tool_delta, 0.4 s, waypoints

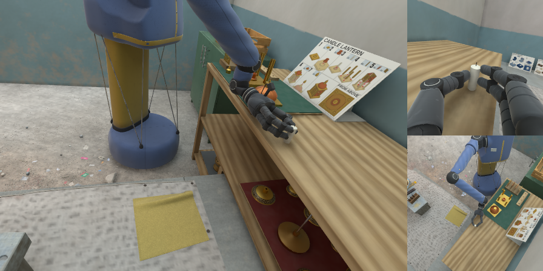R 338 341 560, 56 16 -81, -81 -10 -58, 16, tips 0 -21 175, 15 19 178, -15 15 178. Camera 1191, 10 59 80, 99 -16 0

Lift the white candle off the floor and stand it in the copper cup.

R497499499500500500485t500510496i500492498m500495498
